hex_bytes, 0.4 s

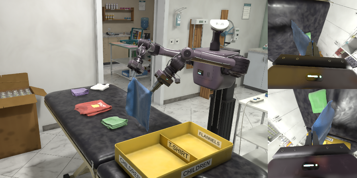R -9 438 1553, -30 76 -57, 74 56 36, 3. L 116 439 1342, -65 76 2, -68 -56 -47, 3. Base. Camera 1576, 0 31 95, 100 -2 0

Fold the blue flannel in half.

801843801800800800FFF8027C97F0800800800FFD800800800
